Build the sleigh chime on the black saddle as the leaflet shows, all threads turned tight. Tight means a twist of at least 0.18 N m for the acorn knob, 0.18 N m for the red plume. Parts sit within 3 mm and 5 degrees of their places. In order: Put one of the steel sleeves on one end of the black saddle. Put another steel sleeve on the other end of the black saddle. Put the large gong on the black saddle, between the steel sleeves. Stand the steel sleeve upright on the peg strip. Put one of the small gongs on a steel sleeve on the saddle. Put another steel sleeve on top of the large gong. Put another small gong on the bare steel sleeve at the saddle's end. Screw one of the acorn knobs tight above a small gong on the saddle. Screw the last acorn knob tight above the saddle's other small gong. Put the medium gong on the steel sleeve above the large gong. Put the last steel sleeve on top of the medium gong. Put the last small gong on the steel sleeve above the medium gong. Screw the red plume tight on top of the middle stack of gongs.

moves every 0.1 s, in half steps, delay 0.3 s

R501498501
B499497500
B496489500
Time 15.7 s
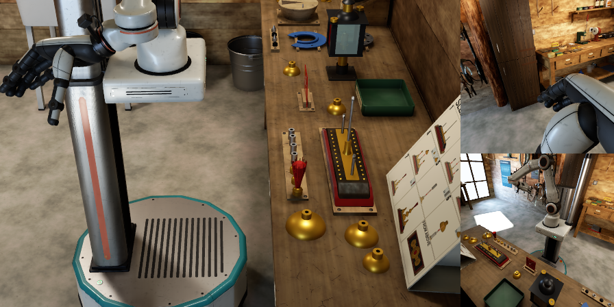C535 R388674545450573454424490565136t521485675i530648677m506649678r482650673l460647646e445590650

B492477500
B489466500
B486457500
B483449500
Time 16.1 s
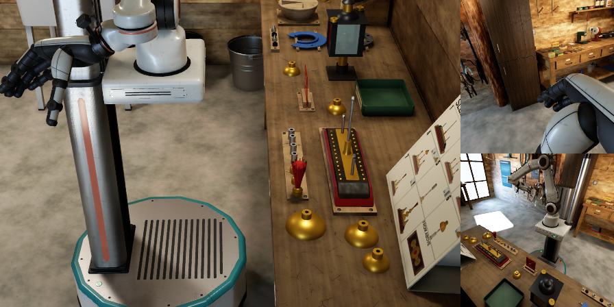C535 R387674544450573454424490565136t521485675i530648677m506649678r482650673l460647646e445590649

B482443500
B480439500
B479437500
B480439501
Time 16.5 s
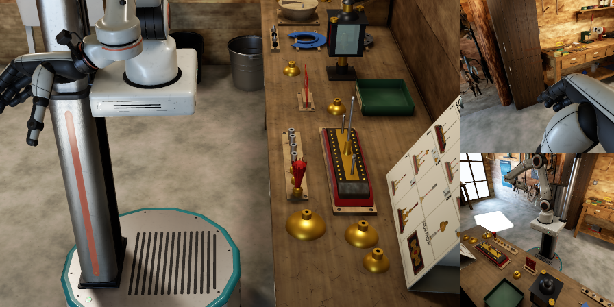C535 R380674523450573454424490565136t521485675i530648677m506649678r482650673l460647646e439590631

R501498504 B481441501
B483447500
B484452500
B487461500
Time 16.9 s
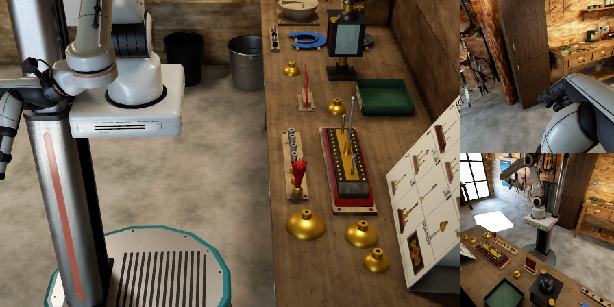C535 R372674495451574454424490564136t521485675i530648677m506649678r482650673l460647646e430590604

B490471500
B495483500
hold
hold
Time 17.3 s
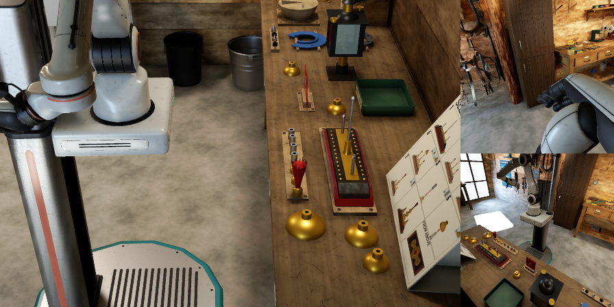C535 R366674476451574454424490564136t521484675i530648677m506649678r482650673l460647646e424590583

hold
hold
hold
hold
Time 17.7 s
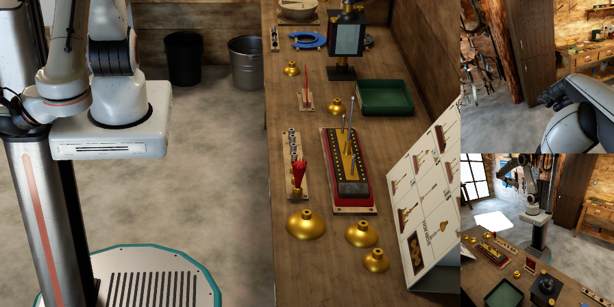C535 R365674474450573454424490565136t521485675i530648677m506649678r482650673l460647646e423590579

hold
hold
R501506501e500508500
R501518501e500520500
R501532501e500534500
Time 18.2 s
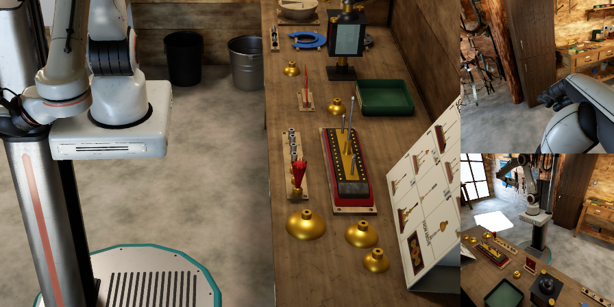C535 R365674473450573454424490564136t521485675i530648677m506649678r482650673l460647646e423590579

R503540503e500540500
R503550503e500542497
R501550501e500542497
R500542503e499542499
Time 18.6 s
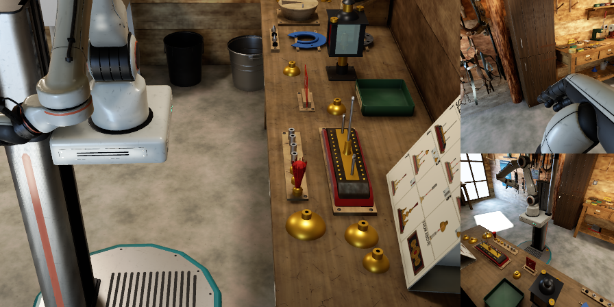C535 R365680473451574454424490564136t521485675i530648677m506649678r482650673l460647646e423594578

R500538503e499540501
R503538503e500540500
R501536501e500540500
R501536501e500540500
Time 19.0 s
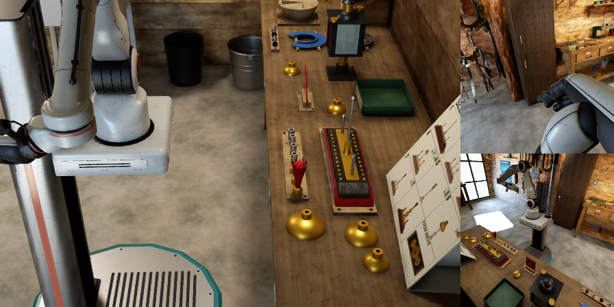C535 R365690473450573454424490564136t521485675i530648677m506649678r482650673l460647646e423603578

R500536503e500540500
R503538503e500540500
R503540503e500542500
R501538501e500542500
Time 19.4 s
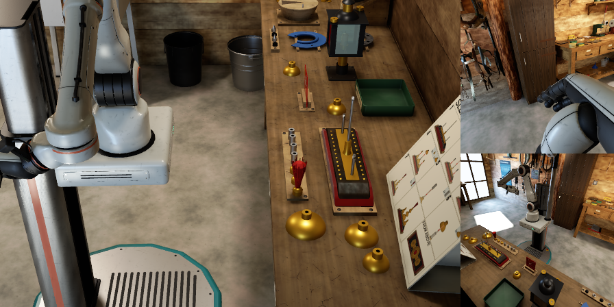C535 R365699473450573454424490564136t521484675i530648677m506649678r482650673l460647646e423612578

R500540503e500542500
R501536501e500540500
R501530501e500540503
R501516501e500528506
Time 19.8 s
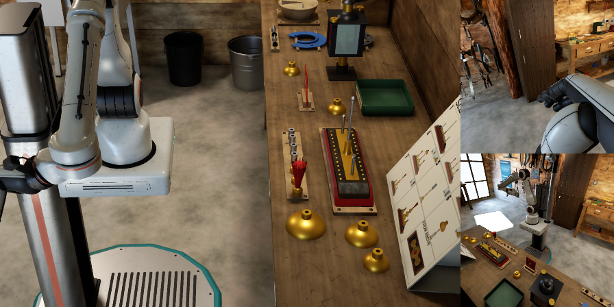C535 R365708473450573454424490564136t521484675i530648677m506649678r482650673l460647646e423621578

hold
hold
hold
hold
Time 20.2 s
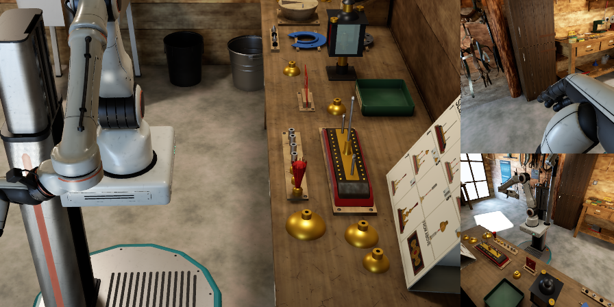C535 R365713473450573454424490564136t521484675i530648677m506649678r482650673l460647646e423629579

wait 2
Ri498500500m500482499r500493501l500499500
Ri495500500m500444486r500461498l502479508
Ri493500499m502422452r502417467l507436502
Ri494500499m503440433r503422431l510414467
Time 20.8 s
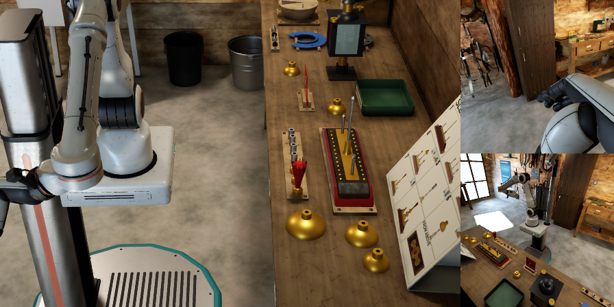C535 R365713473450573454424490564136t521484675i530648677m506649678r482650673l460647646e423629579

Rm503475449r502458431l506439435
Rr501492465l502479443
Rm500499494r501500492
Rr501500497l501500496
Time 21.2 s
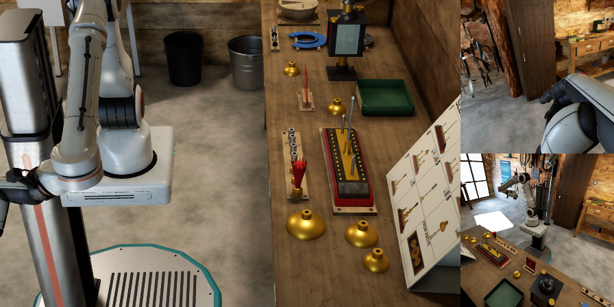C535 R365713473451573454424490564102t521484675i523648676m508566629r484564635l467576643e423629579

Rm500500499l501500497
Rr500500497
Rr500500497l501501498
Rl500501499
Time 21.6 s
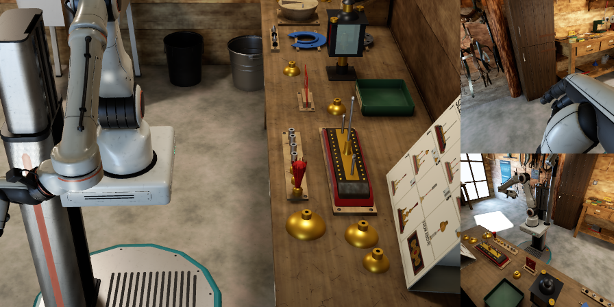C535 R365713473450573454424490564100t521484675i521648676m509562606r486556599l469554587e423629579

Rr500501498
hold
hold
hold
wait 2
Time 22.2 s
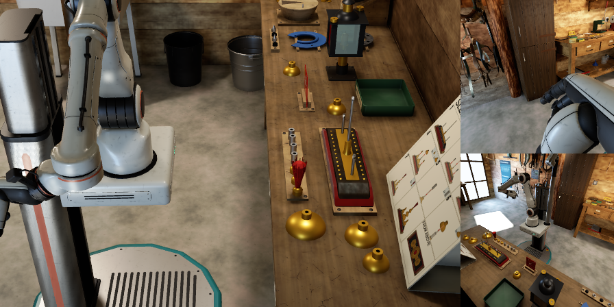C535 R365713473450573454424490564100t521484675i521648676m509562606r486557594l469556584e423629579

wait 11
R511498500500498500500t500502501i500491502
R523498498500496500500t500507501i500485502
R543498493500492500500t500512501i500483501
R561496490500486500500t500513501i500487500
R585496489500482497500i500488500
R602496490500478497500i500487500
R608496493501478499500t500503498i500487500
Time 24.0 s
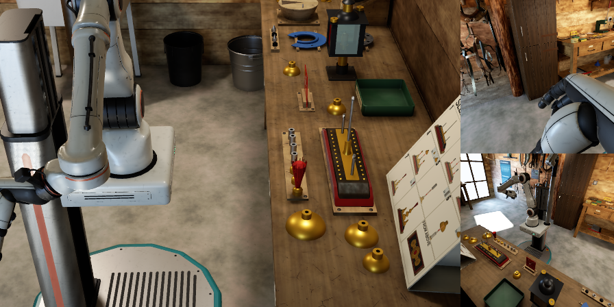C535 R370713472452574452422490562086t521490676i522632678m509562606r486557594l469556584e424629579

R611496496501476499500t500509499i500488500
R610496501502476496500t500511500i500488500
R609498506502476496500t500513500i500488500
R609498511502474496500t500512500i500489500
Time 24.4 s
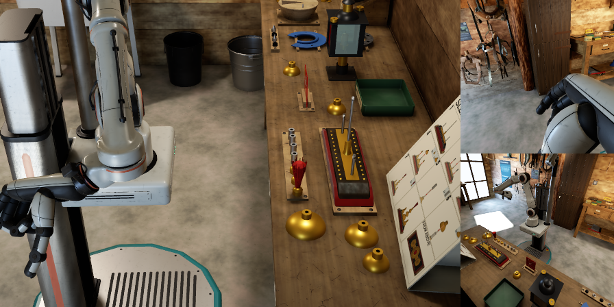C535 R391712470460574446414490550067t522501677i522616678m509562606r486557594l469556584e428628583

R610498515502474496500t500511500i500496500
R607496521502474496500t500511500i500497500
R607498524503474497500t500511500
R604498529503474497500t500512500
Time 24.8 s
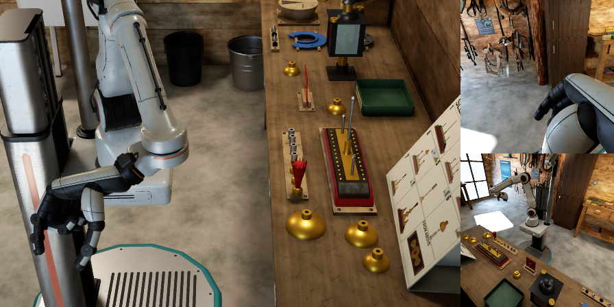C535 R415712470471575441406491534044t522516677i522601678m509562605r486557594l469556584e431627587

R603500535503474497500t500502500i500496500
R600498541502474496500t500509498i501487497m500500497r500501497l501500498
R599498542502474496500t499503500i499500500m499500500r499500500l501500500
R599498548503472497500t500507499i500496499m500500499r500500499
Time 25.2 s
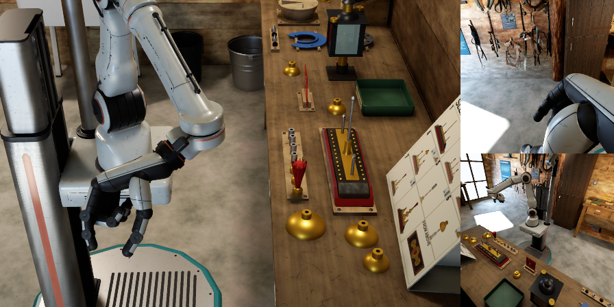C535 R439712475483576438402491516028t522530677i522598678m509562605r486557594l469556584e432626593

R594500552503472497500t501513498i501491498m500500496r500501497l500501497
R591500557503474497500t500499501i499504501m500500501r500500501l500500501
R590500561503474497500
R585500565503472497500
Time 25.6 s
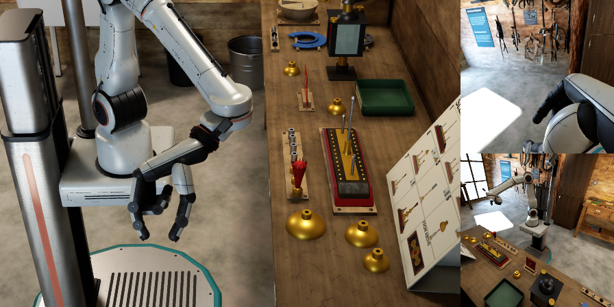C535 R461712484496577437400492497020t521537676i522593677m509562604r486557593l470556584e432625598

R582500571504470499500
R581500575504470499500
R576500576503472497500
R572502581506472497500
